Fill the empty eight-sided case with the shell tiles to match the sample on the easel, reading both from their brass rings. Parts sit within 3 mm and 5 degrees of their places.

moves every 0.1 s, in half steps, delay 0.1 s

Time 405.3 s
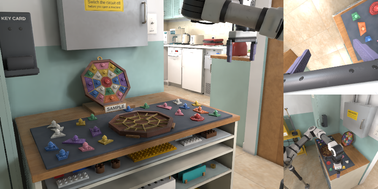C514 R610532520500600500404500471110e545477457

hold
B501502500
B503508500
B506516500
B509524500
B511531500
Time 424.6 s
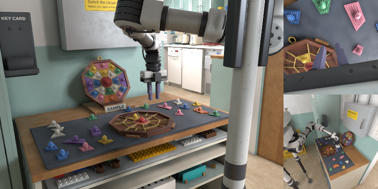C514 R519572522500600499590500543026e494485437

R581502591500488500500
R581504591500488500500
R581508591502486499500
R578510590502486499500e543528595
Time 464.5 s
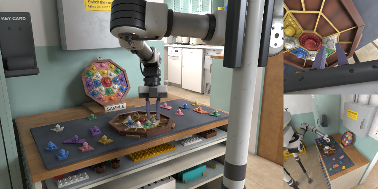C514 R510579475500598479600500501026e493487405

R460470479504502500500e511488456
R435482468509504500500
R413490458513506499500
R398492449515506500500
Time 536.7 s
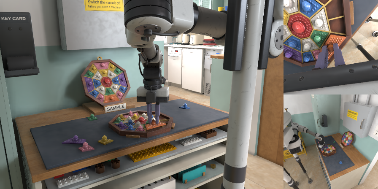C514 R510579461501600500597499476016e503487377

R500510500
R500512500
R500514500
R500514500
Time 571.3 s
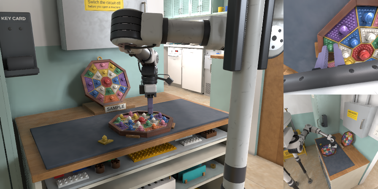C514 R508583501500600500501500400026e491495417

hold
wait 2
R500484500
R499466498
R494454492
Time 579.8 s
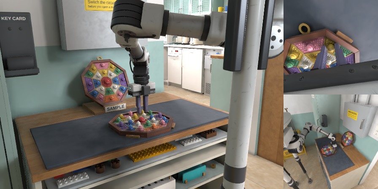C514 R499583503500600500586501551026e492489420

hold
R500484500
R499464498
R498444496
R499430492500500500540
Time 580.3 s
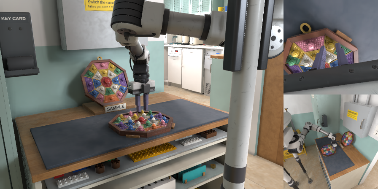C514 R499579503499600500586501551026e493485418

R494416481500500500540
R490406469500500500540
R486400458499500498540
R485402452499500498540e512472435
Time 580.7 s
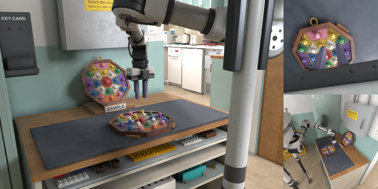C514 R498561498499600500586501551040e496474410

R483412453500500500540e510486439
R486426458500500500540e507500447
R489448470498500501540e503514463
R493466484500500500539
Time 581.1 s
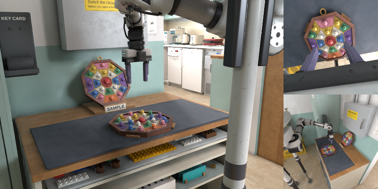C514 R495544489499600500586500551078e498474398

R497484493
hold
hold
hold
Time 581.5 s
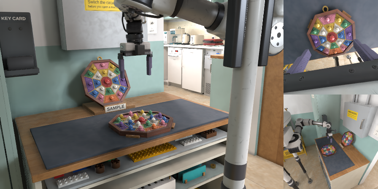C514 R494540488499600500586500551110e498474397

hold
hold
hold
hold
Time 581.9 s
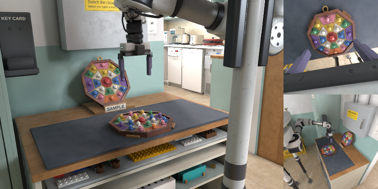C514 R494541488499600500586500551110e498474397

hold
hold
hold
hold
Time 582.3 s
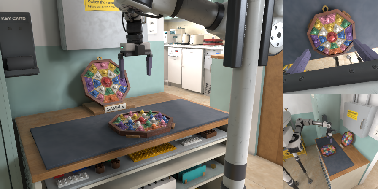C514 R494541488499600500586500551110e498474397

done
